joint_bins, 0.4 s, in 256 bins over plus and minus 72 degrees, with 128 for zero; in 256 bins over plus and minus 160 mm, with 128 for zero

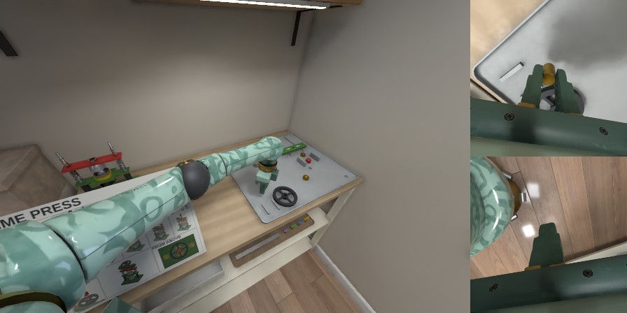R joints -8 13 -26 43 -2 -20 -3, 151 -290 466, 19 -5 -98, 66 -73 17, 0. L joints 74 1 -69 40 93 -104 -25, 595 70 897, -1 0 -100, 100 -8 -1, 17. Torso joints 366. Base. Head 20 38. Camera 137 29 1415, 74 27 -61, 34 -94 0

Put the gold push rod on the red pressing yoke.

128 128 128 128 128 128 128 0 130 130 129 131 131 123 131 34 128 128 128 128 128 128
